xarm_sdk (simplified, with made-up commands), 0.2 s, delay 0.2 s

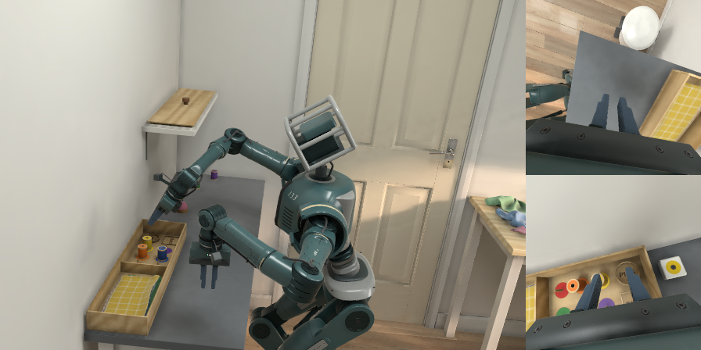R 598 -68 887, 57 -6 -82, -10 -99 0, 43. L 369 366 914, 0 1 -100, 100 1 0, 17. Base. Camera 314 1636 1752, -5 -93 -36, -100 2 9
right.set_servo_cartesian([598.1, -67.5, 886.7, -179.9, -35.2, -5.8])
right.set_gripper_position(333)
left.set_servo_cartesian([369.0, 365.9, 913.7, 179.7, -0.3, 90.3])
left.set_gripper_position(131)
base.move(0.0, 0.0, 0.0)

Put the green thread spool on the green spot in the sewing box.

right.set_servo_cartesian([579.1, -149.5, 890.6, -180.1, -35.1, -6.9])
left.set_servo_cartesian([369.0, 365.7, 913.8, 179.8, -0.4, 90.3])
